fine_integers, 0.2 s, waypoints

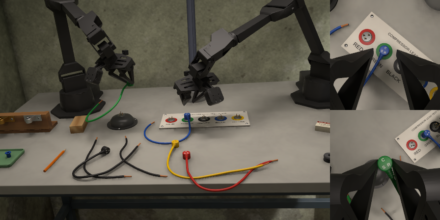R 231 -206 156, -40 31 -86, 58 82 2, 21. L 238 -6 76, -41 -32 -86, -60 80 -1, 36. Camera 1382 81 511, -92 -14 -37, -11 99 -9
23071,-20566,15557,-7880,-25115,-2426,2113,23780,-573,7612,8211,-24858,2467,3600

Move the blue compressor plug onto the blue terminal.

22924,-20811,15497,-7874,-25110,-2410,1112,23977,-945,7106,8138,-24947,2414,3600
